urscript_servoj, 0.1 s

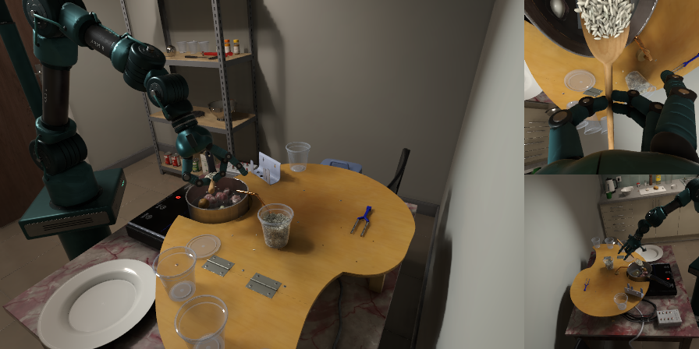R joints 37 22 104 7 27 -41, 500 -411 248, 30 -36 -88, 95 5 30, 4, tips 0 -15 129, 35 78 145, 12 7 131, -12 7 131, -35 78 145. Camera 468 -1109 634, 19 86 -48, 97 -24 -5
servoj([0.6494, 0.3787, 1.8195, 0.1232, 0.4644, -0.7236])
rq_move(247)
set_thumb([0.000, -0.015, 0.129])
set_index([0.035, 0.078, 0.145])
set_middle([0.012, 0.007, 0.131])
set_ring([-0.012, 0.007, 0.131])
set_little([-0.035, 0.078, 0.145])

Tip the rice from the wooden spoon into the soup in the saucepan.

servoj([0.5425, 0.3629, 1.8931, 0.3121, 0.3187, -0.7515])
rq_move(255)
set_thumb([0.000, 0.000, 0.119])
set_middle([0.012, -0.007, 0.120])
set_ring([-0.012, -0.006, 0.121])
